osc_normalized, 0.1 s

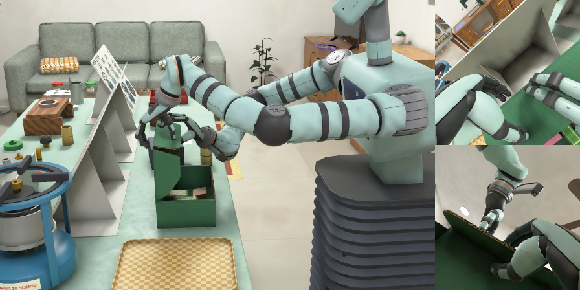R 638 -1 1003, 92 37 -15, 17 0 99, 33, tips 13 16 104, 16 62 105, 3 62 106. L 652 46 1001, -21 -14 -97, -98 1 21, 59, tips 12 -2 104, 18 -73 105, 4 -74 106. Base. Camera 591 1326 1468, -7 -93 -35, -100 7 0

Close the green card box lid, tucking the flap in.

[-0.007, -0.001, 0.000, 0.000, 0.000, 0.000, 0.21, 0.000, 0.000, 0.000, 0.000, 0.000, 0.000, 0.000, 0.000, 0.000, 0.000, 0.000, 0.000, 0.000, 0.000, 0.000, -0.07, 0.000, 0.000, 0.000, 0.000, 0.000, 0.000, 0.000, 0.000, 0.000, 0.000, 0.000, 0.000]
